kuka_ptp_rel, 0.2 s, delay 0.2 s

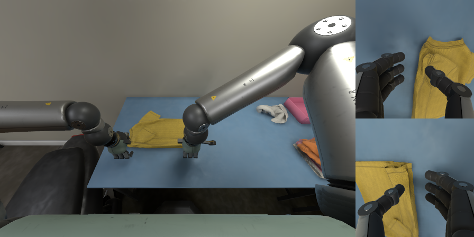R joints 113 12 -119 131 -65 -12 24, 414 -55 67, 29 0 -96, -96 0 -29, 36, tips 0 -27 145, 23 26 147, 0 26 147, -23 26 147. L joints 106 58 -115 141 -74 -21 -10, 412 251 65, 30 1 -95, 95 0 30, 36, tips 0 27 145, 23 -26 146, 0 -26 147, -23 -26 147. Torso joints 658. Base. Head 0 49. Camera 133 2 602, 66 0 -75, 0 -100 0

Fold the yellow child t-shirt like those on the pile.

R: PTP_REL {A1 1.83, A2 2.05, A3 0.54, A4 -2.03, A5 1.42, A6 5.46, A7 -3.81}
R: GRIP(36.2)
L: PTP_REL {A1 3.31, A2 -1.30, A3 -0.05, A4 -2.26, A5 -0.42, A6 6.50, A7 -0.69}
L: GRIP(36.0)
